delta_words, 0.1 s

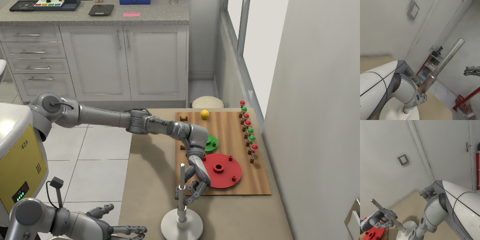R -145 728 503, 57 53 63, 73 2 -68, 104, tips 9 -10 133, 25 112 135, 7 113 135, -11 113 131. L 7 835 648, -59 43 -68, -76 -1 65, 8, tips 16 -33 134, 17 -65 135, 7 -49 67, -11 -47 60. Base. Camera 986, 0 62 78, 100 0 0

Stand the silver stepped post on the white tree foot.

R right 0 tipaway 0 L down 8 tipaway 0 close 8t502484495i502514495m500500500r500500500 B500500500
